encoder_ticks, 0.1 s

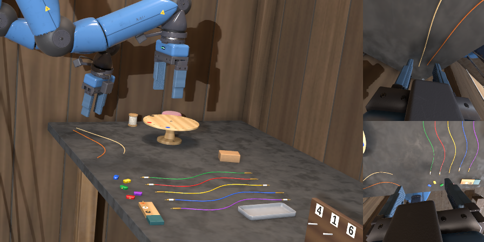R joints 2 21 93 0 -114 -2, 550 -235 231, 0 0 -100, 0 -100 0, 94. L joints -13 16 71 -9 -95 -50, 503 154 75, -9 19 -98, -89 -45 -1, 47. Torso joints 817. Camera -210 -1586 533, 50 83 -24, 87 -49 11
2075,2290,3109,2048,745,2021,94,1899,2236,2857,1941,968,1477,47,817

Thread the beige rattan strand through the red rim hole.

2075,2289,3109,2048,745,2021,94,1895,2242,2832,1935,986,1437,47,817
